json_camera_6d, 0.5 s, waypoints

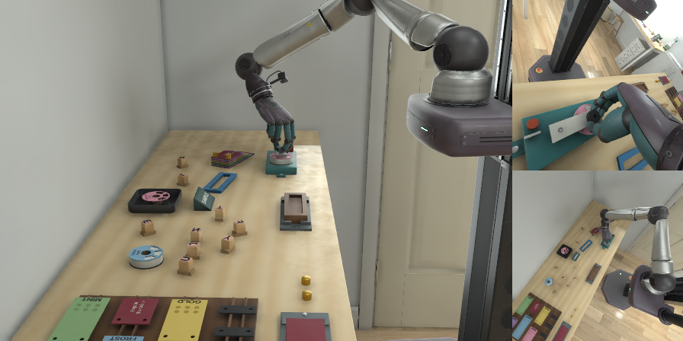R 67 -63 1604, 1 94 33, 64 25 -72, 16, tips 18 29 124, 24 62 126, 5 58 124, -10 43 56, -22 42 51. Base. Camera 516, -1 -95 -32
{"arm": {"position": [0.067, -0.063, 1.604], "rotation": [0.765, -0.221, 0.605, 0.644, 0.250, -0.723], "gripper": 0.016, "thumb": [0.018, 0.029, 0.124], "index": [0.024, 0.062, 0.126], "middle": [0.005, 0.058, 0.124], "ring": [-0.010, 0.043, 0.056], "little": [-0.022, 0.042, 0.051]}, "base": [0.000, 0.000, 0.000]}

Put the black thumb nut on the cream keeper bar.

{"arm": {"position": [0.067, -0.063, 1.607], "rotation": [0.825, 0.172, -0.538, -0.565, 0.273, -0.779], "gripper": 0.001, "thumb": [0.021, 0.058, 0.113], "index": [0.021, 0.044, 0.119], "middle": [0.006, 0.052, 0.121], "ring": [-0.011, 0.043, 0.056], "little": [-0.021, 0.041, 0.052]}, "base": [0.000, 0.000, 0.000]}
